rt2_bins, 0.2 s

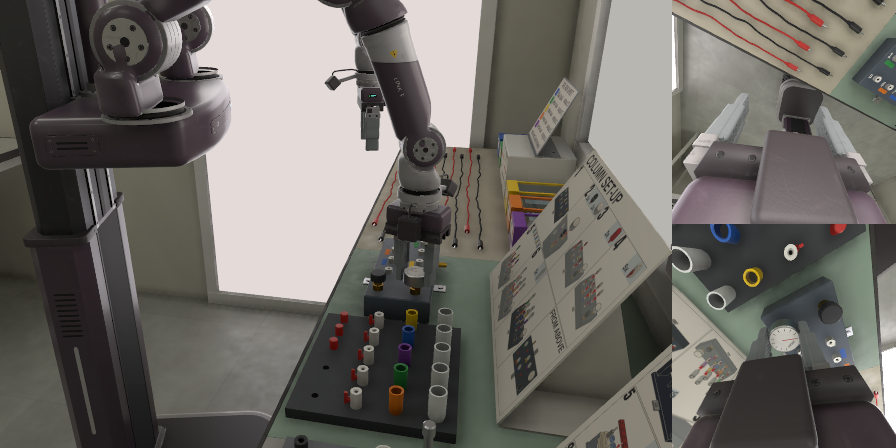R 475 -210 858, 0 0 -100, -83 56 -1, 40. L 444 219 984, 0 0 -100, 0 -100 0, 94. Base. Camera 294 -1039 1297, 5 92 -38, 100 -6 -1

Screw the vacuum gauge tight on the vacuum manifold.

0 128 128 128 129 127 46 155 128 128 128 128 128 128 0 128 128 128
